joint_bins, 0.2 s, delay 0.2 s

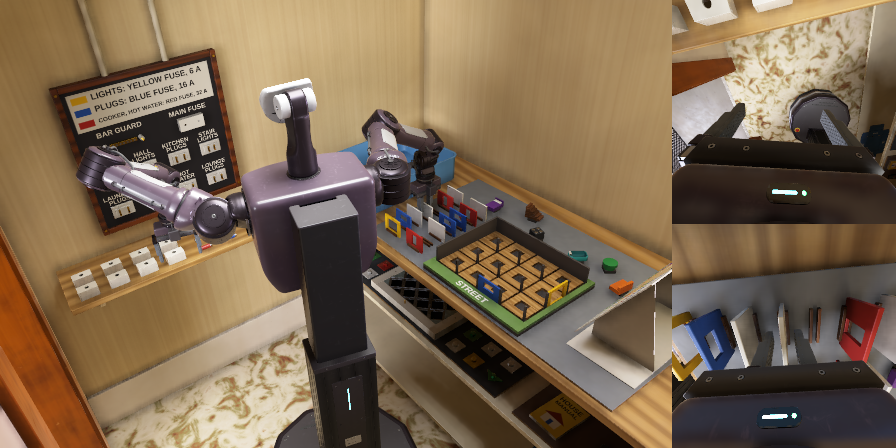R joints 95 13 129 62 55 22 -7, 507 -523 52, 0 0 -100, 28 -96 0, 29. L joints -44 128 21 109 -53 16 136, 443 351 151, 0 0 -100, 0 -100 0, 110. Torso joints 746. Base. Camera -1098 226 1189, 80 -20 -56, -30 -95 -8

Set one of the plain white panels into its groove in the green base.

128 128 128 128 128 128 128 0 128 128 128 128 128 128 128 255 128 128 128 128
